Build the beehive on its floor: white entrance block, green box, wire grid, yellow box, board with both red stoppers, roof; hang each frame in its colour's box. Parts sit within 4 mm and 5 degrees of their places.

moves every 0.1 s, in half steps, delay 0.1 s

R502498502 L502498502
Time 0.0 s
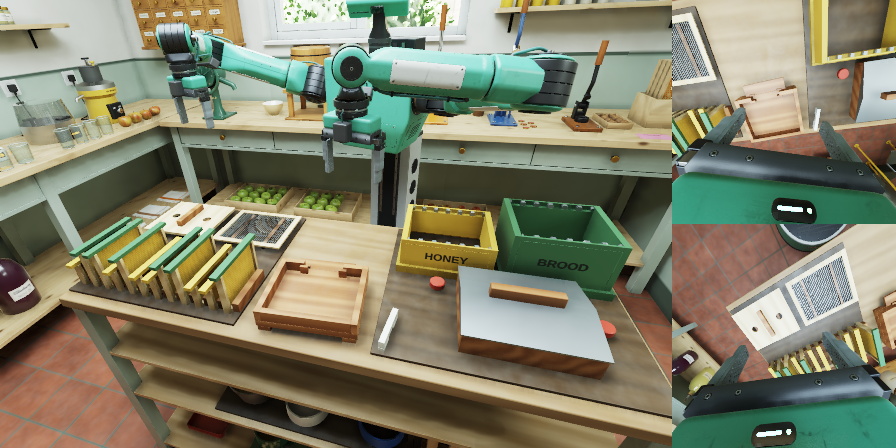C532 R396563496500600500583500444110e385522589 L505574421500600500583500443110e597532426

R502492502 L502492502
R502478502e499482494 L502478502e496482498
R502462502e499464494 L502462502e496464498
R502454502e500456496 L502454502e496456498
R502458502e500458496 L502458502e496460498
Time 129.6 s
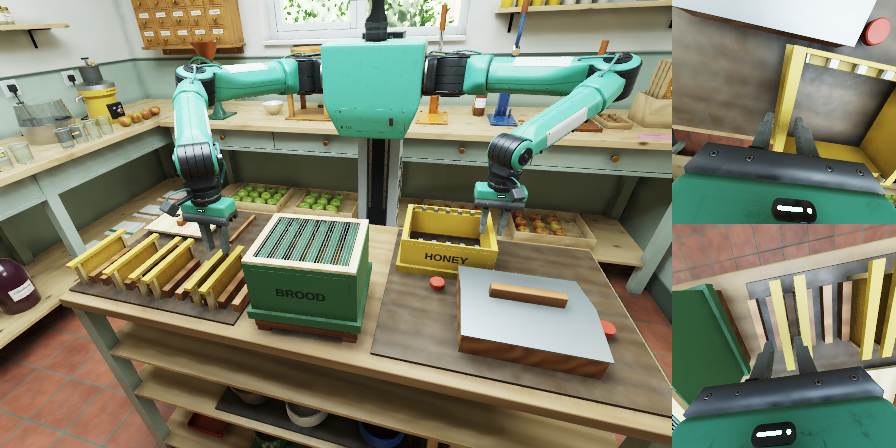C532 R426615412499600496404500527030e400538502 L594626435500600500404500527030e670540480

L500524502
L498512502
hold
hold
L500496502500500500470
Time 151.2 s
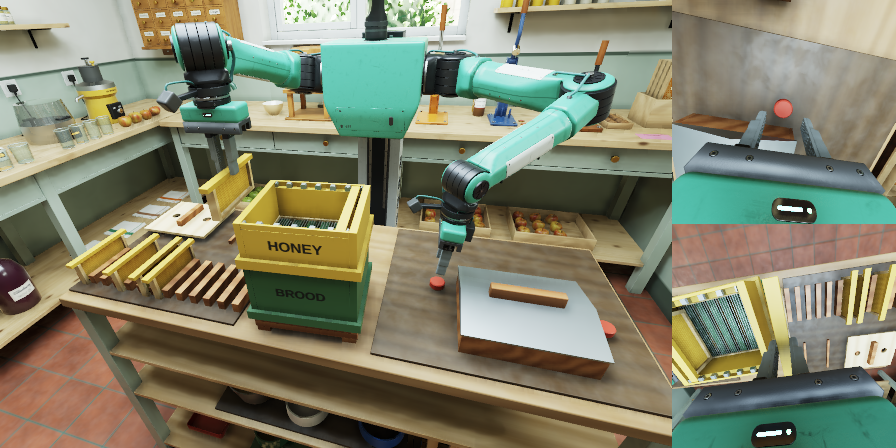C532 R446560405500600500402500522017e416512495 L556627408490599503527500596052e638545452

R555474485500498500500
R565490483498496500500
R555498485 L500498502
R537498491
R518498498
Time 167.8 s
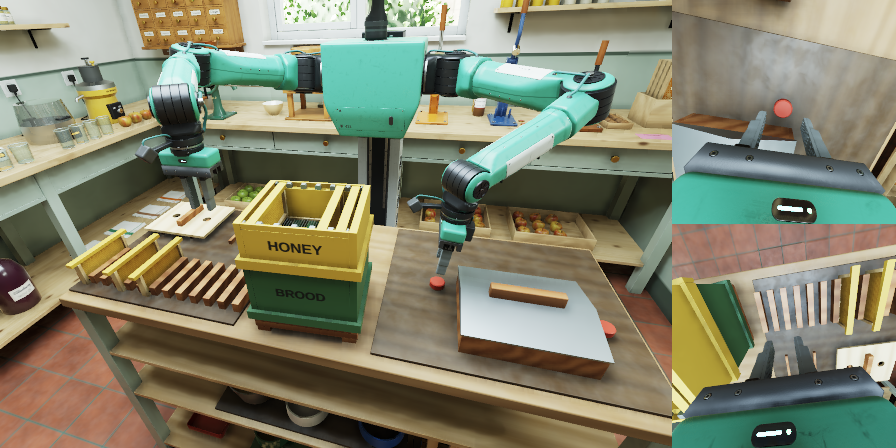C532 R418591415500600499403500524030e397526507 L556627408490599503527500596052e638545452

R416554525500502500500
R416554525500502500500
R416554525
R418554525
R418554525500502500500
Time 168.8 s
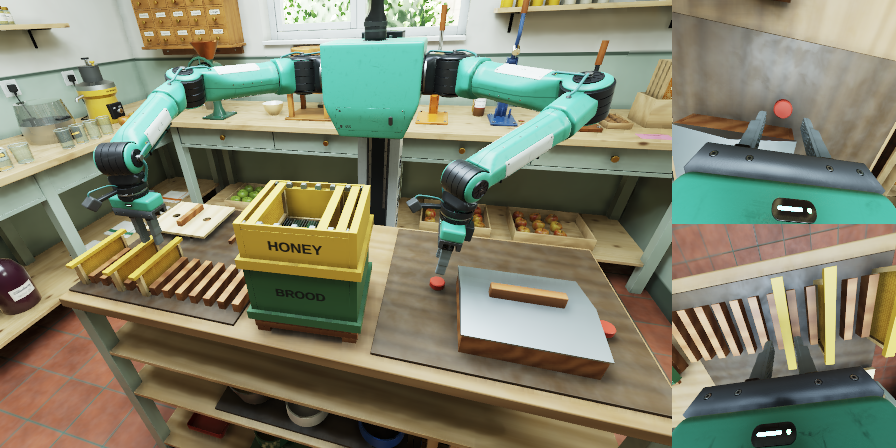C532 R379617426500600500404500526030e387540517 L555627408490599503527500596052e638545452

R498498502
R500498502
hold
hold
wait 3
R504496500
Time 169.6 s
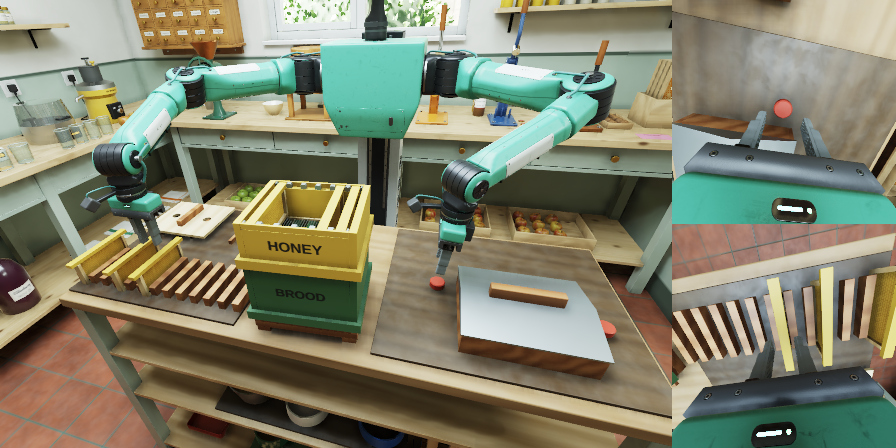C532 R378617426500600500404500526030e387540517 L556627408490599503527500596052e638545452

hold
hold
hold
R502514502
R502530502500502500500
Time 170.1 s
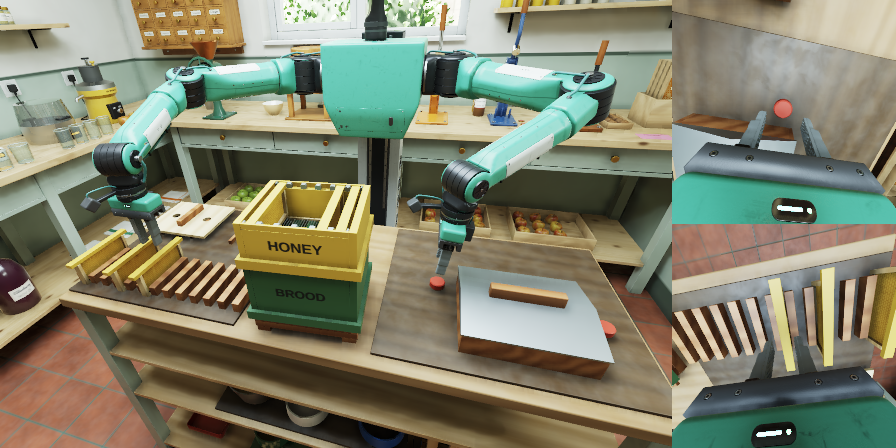C532 R379618425500600500404500526030e387541517 L556627408490599503527500596052e638545452

R502542502
R502544502
R502538502
R500528502
R500512502
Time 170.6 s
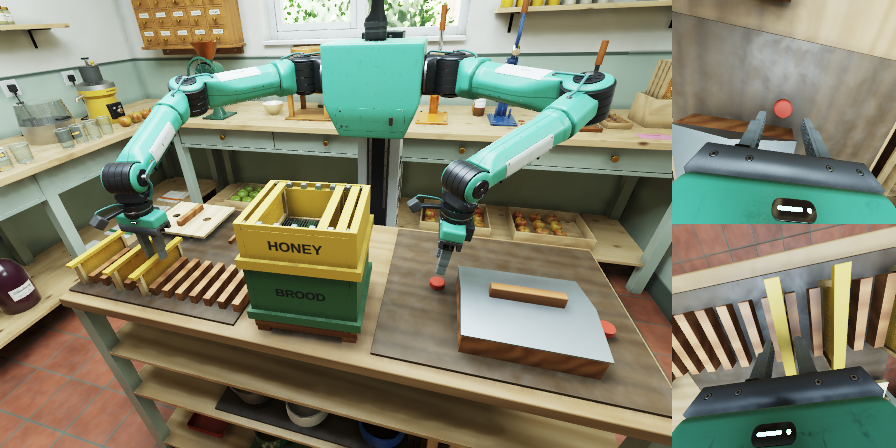C532 R379629425500600500404500527030e389547515 L555627408490599503527500596052e638545452

hold
hold
R502498504500500500470
hold
R500498502
hold
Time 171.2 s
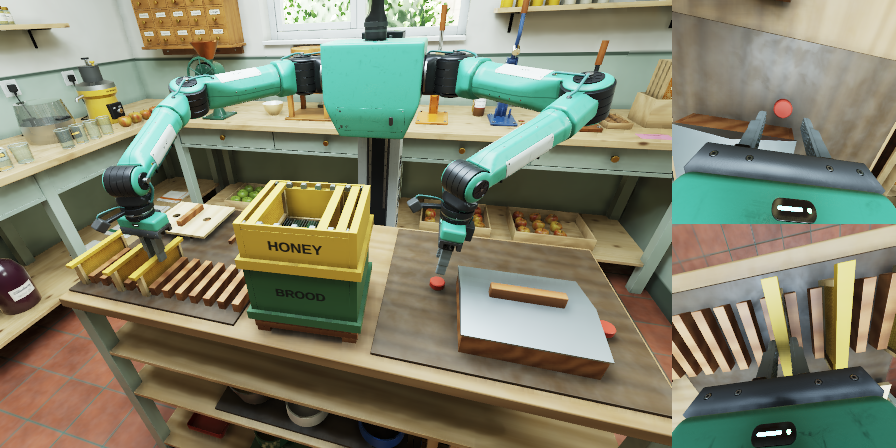C532 R379629425500600500404500527017e389547515 L556627408490599503527500596052e638545452

hold
hold
R502484502
R502464502
R502436504
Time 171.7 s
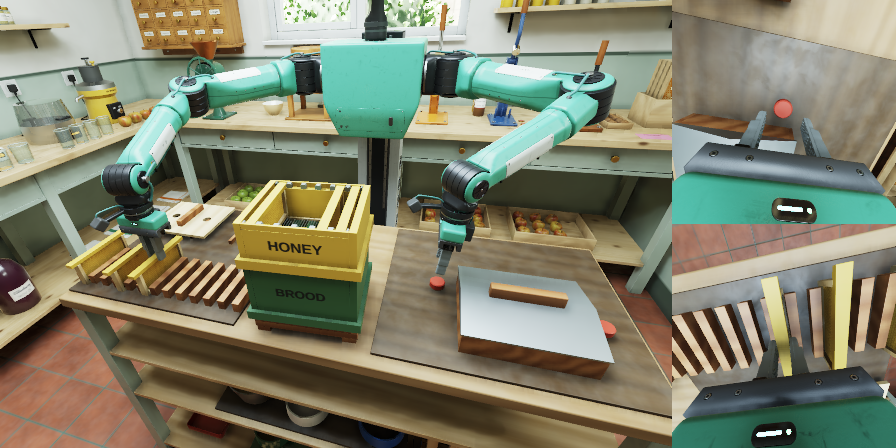C532 R379626425500600500404500527017e388545515 L555627408490599503527500596052e638545452

R504414504
R516404499
R530404493
R547414488
R565424484500498500500e518460480
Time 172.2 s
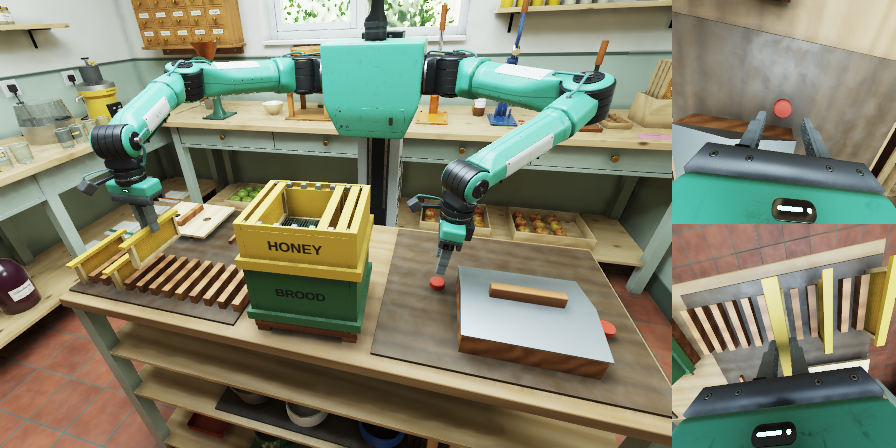C532 R385602424500600500404500527017e388534517 L556627408490599503527500596052e638545452

R577432481
R581438479500498500500
R583442479
R581444481500498500500
R583442479
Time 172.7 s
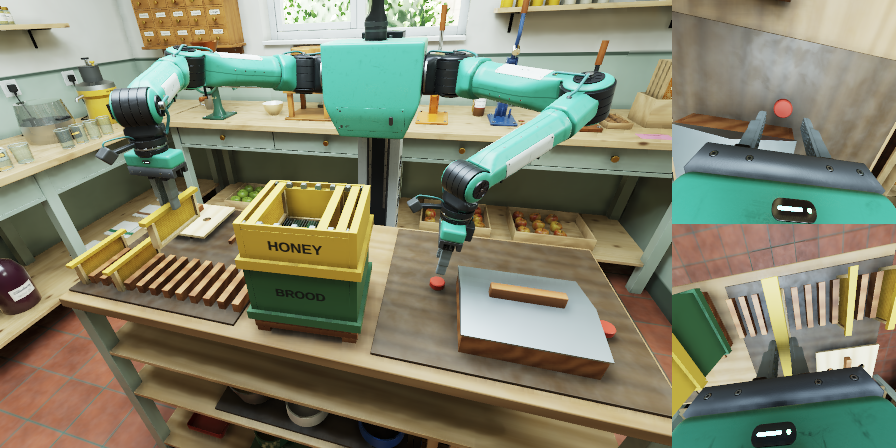C532 R407585418500600500403500525017e394525511 L556627408490599503527500596052e638545452

R583444481
R583442479500498500500
R583442479
R581444479
R579444481500498500500e553470463
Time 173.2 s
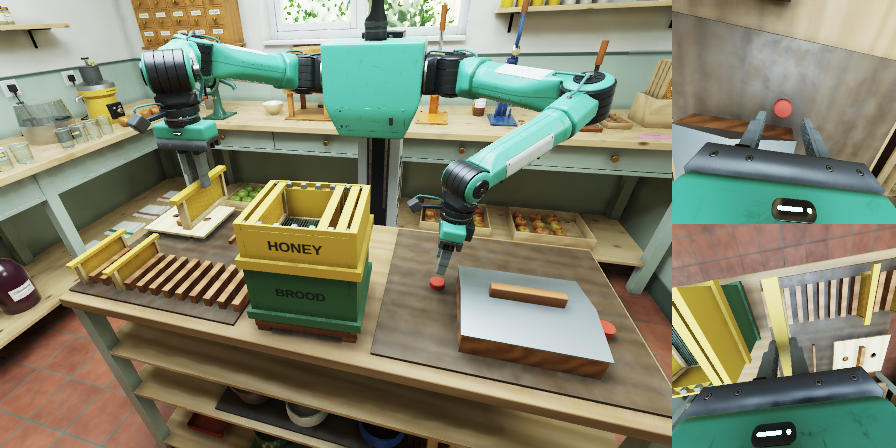C532 R430570411500600500403500524017e405518502 L556627408490599503527500596052e638545452

R581442481
R579444481498498500500
R573458482
R567472484
R573486482500498500500
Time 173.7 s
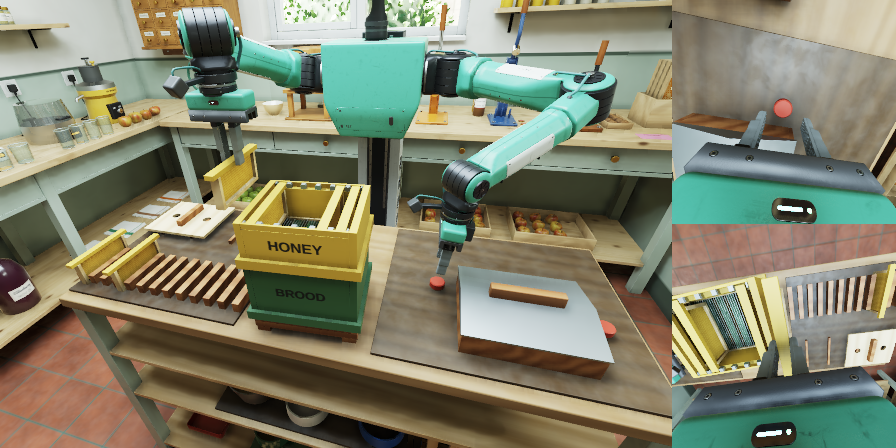C532 R451558406500600500403500523017e418511494 L556627408490599503527500596052e638545452

R587494479
R594498476500498500500
R596498476
R592500478498498500500
R585500481
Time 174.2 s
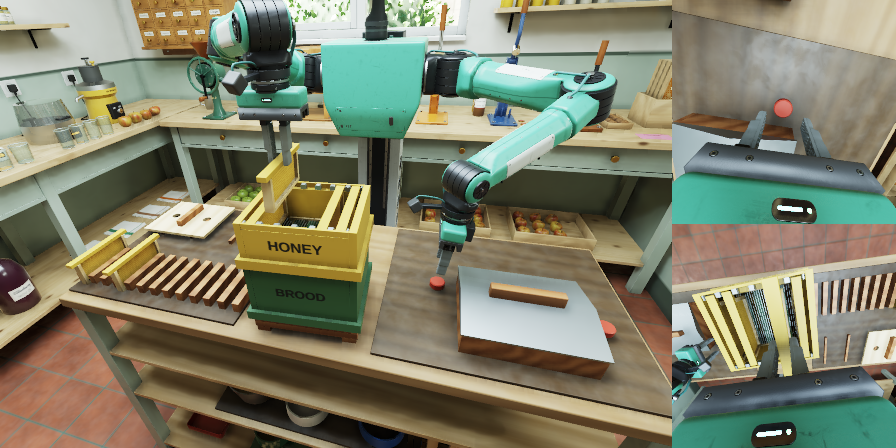C532 R477558398499600500402500521017e438511484 L556627408490599503527500596052e638545452

R559498487500498498500
R536498493
R516498499
R504498502
hold
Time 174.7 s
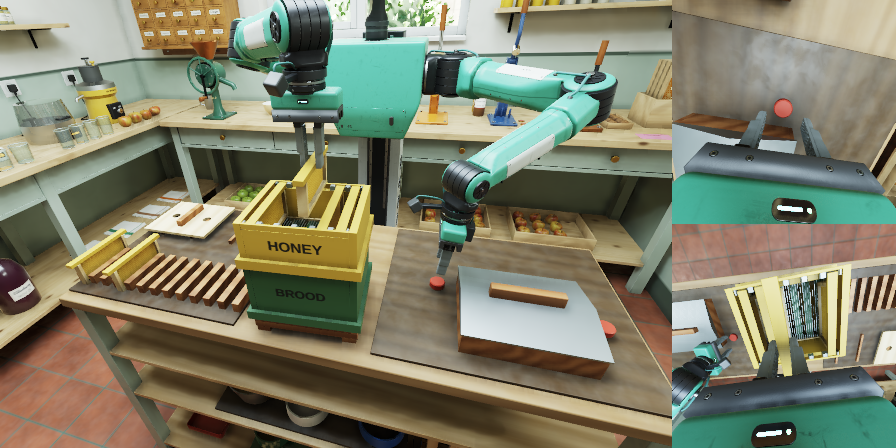C532 R486558395500600500402500520017e447513481 L556627408490599503527500596052e638545452

hold
hold
hold
R497498506
hold
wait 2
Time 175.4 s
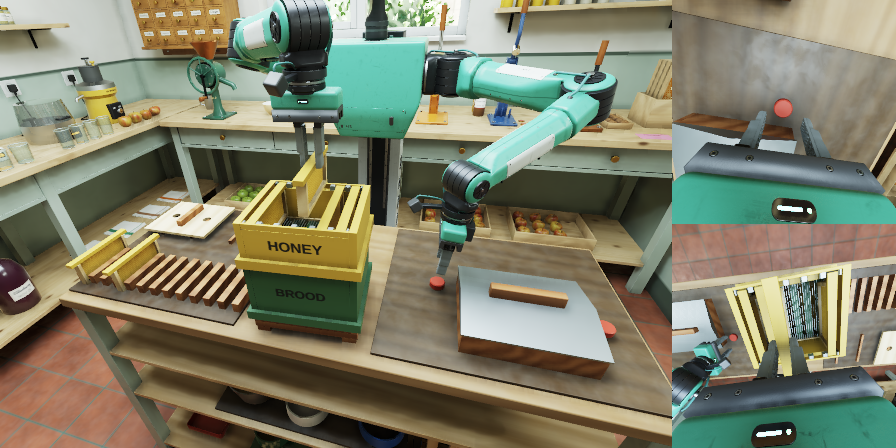C532 R486558396500600500402500520017e447513481 L556627408490599503527500596052e638545452

R499508508
R499522512
R497544510
R497562506
R498568504
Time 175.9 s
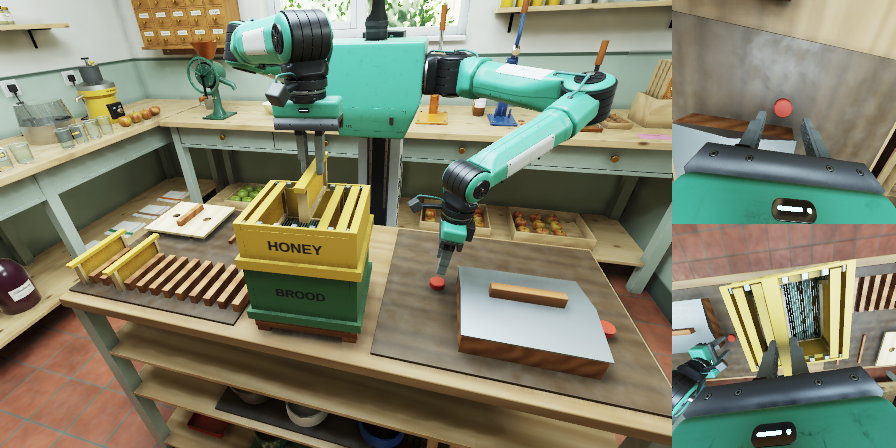C532 R486565397500600500402500520017e443517481 L556627408490599503527500596052e638545452

R498560504
R498544504
R498528504
R498518504
R498514504
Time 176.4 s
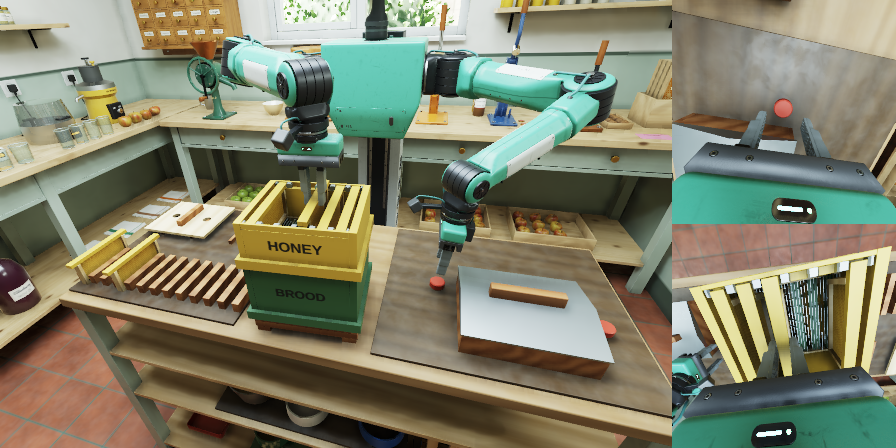C532 R486579397500600500402500520017e441522480 L556627408490599503527500596052e638545452

R498508504
hold
hold
R498500502498500500510
R498500502498500500505
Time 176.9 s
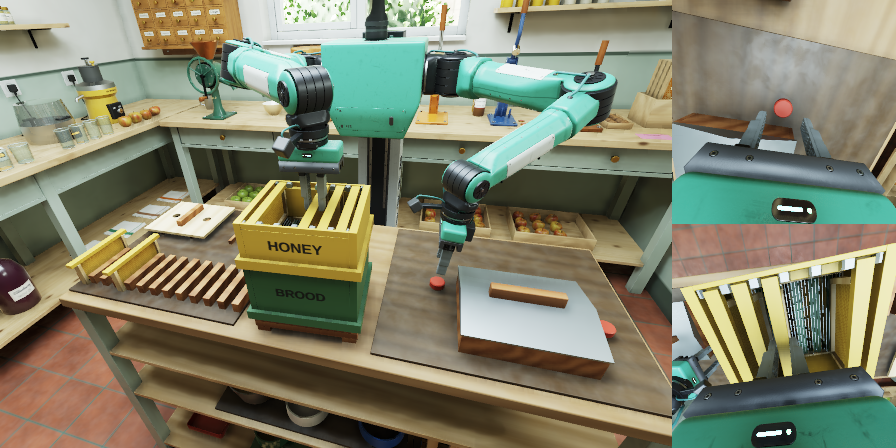C532 R486580397500600500402500520020e441523480 L556627408490599503527500596052e638545452

hold
hold
R498494504
R498482504e512490497
R496466504
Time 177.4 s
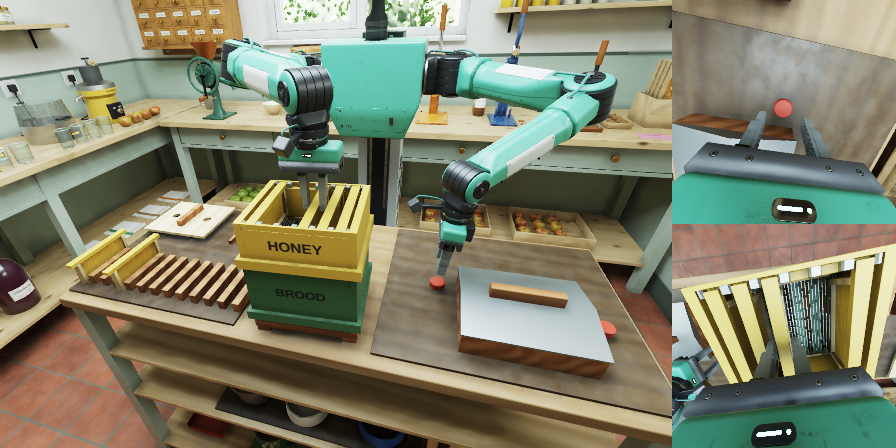C532 R486579397500600499402500520022e441521480 L556627408490599503527500596052e638545452

R487444507500500500500
R473432512502500500508
R445448519
R420478525500502500500
R404502528
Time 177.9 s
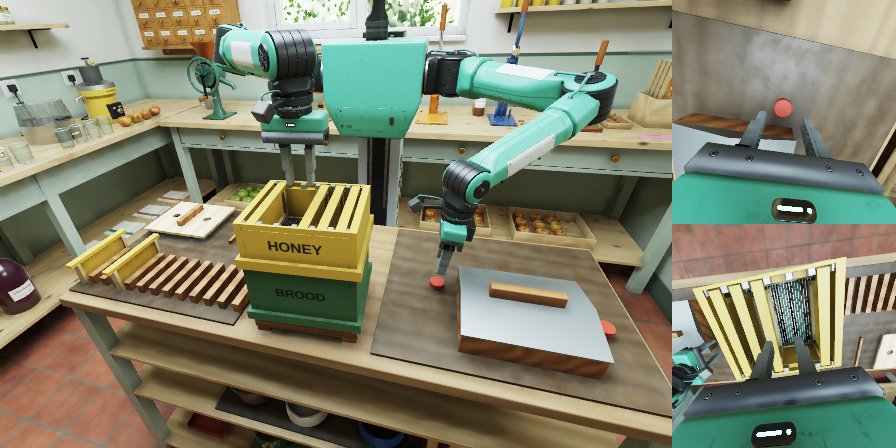C532 R475567400500600500402500521030e433515485 L556627408490599503527500596052e638545452

R402516530500502500500
R404520530
R404522528500502500500
R404524528
R404528530500502500500
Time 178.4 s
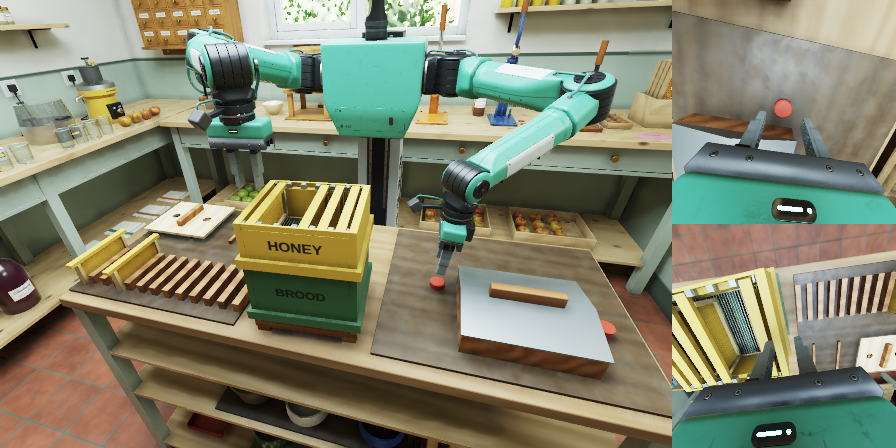C532 R448573407500600499402500522030e413518495 L556627408490599503527500596052e638545452

R406534528
R410538528e457518532
R412542527500502500500
R412542525
R410544528
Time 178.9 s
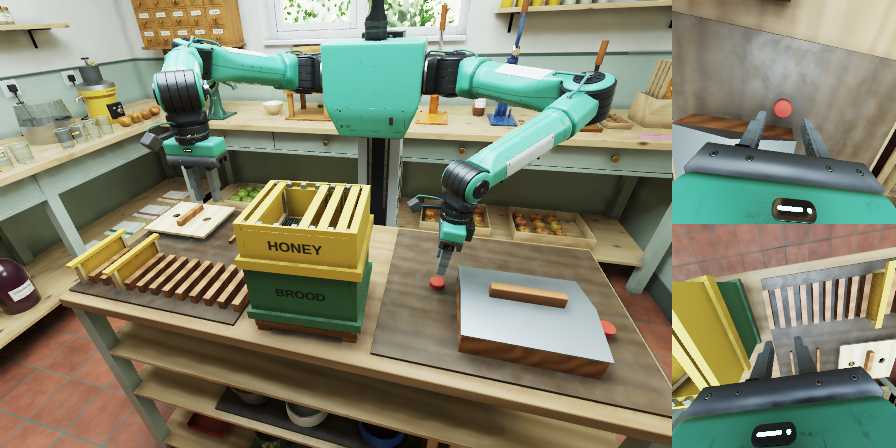C532 R423584414500600499403500523030e399523506 L556627408490599503527500596052e638545452

R412544527500502500500
R412544525
R414544525
R414544525500502500500
R412542525
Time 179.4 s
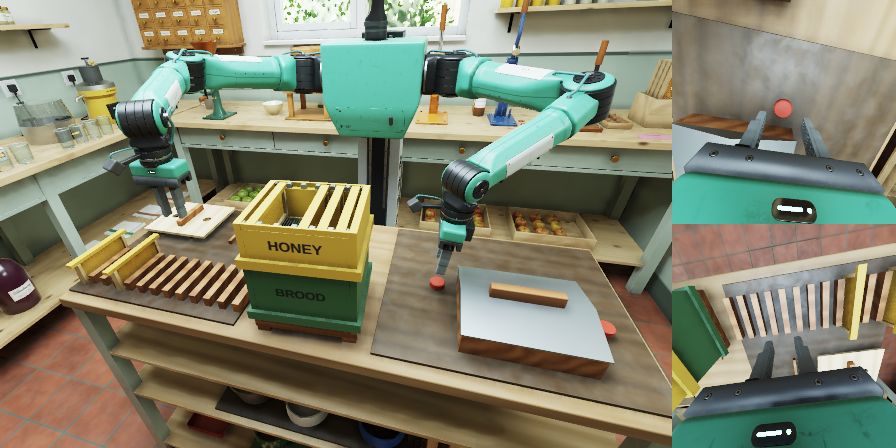C532 R398597421501600500403501525030e390531514 L556627408490599503527500596052e638545452

R412542527
R414544527500502502500
R414544525e495520506
R416542525e497522506
R416540525
